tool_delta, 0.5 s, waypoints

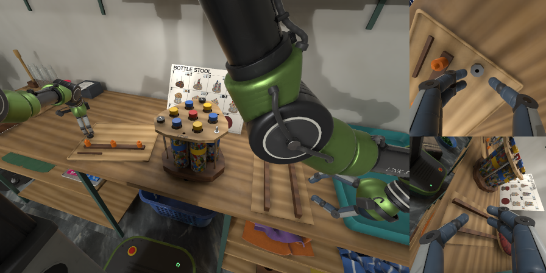R 302 426 290, -62 54 58, -3 -75 66, 32, tips 0 -25 145, 12 24 147, -12 24 147. L -555 549 711, 2 100 -2, -48 3 88, 38, tips 0 28 146, 12 -27 147, -12 -27 147. Base. Camera 604, 0 64 77, 100 0 0

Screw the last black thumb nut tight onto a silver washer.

R500500500500500500499t500500500i500500500m500500500 L503504499500499459499t500500500i500500500m500500500 B500500500
